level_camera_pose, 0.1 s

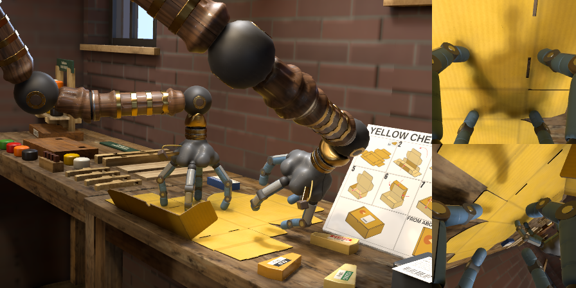R 160 370 1437, -47 67 58, -42 -74 52, 100, tips 0 -60 179, 60 0 179, 0 60 179, -60 0 179. L -44 432 1635, 1 100 0, -99 1 10, 146, tips 0 83 179, 85 2 178, 0 -83 179, -83 0 179. Base. Camera 452, 1 16 99, 100 -4 0
R540593609453567558458426552100t500500500i500500500m500500500r500500500 L489608659501600500401501510146t500500500i500500500m500500500r500500500 B500500500

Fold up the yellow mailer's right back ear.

R540595610453567558458426552100 L488612658500600500401500512146i506504501m499500500r495496501
